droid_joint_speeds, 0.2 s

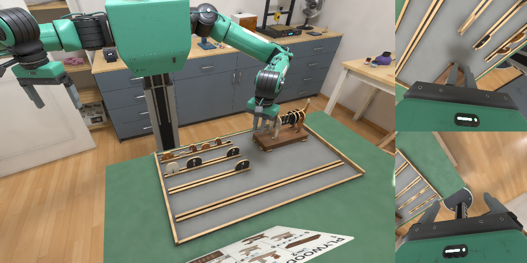R joints 99 74 -83 127 -78 101 -103, 427 -348 391, -1 0 -100, -39 -92 0, 110. L joints 45 55 -51 112 67 -98 -10, 522 316 175, 0 1 -100, -83 -55 0, 17. Torso joints 761. Base. Camera 1040 -106 687, -74 23 -64, 32 95 -3

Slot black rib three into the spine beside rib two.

[0.00, 0.00, 0.00, 0.00, 0.00, 0.00, 0.00, 0.00, 0.07, -0.42, -0.33, 0.13, -0.23, -0.05, -0.61, 0.84, 0.000, 0.000, 0.000, 0.00]
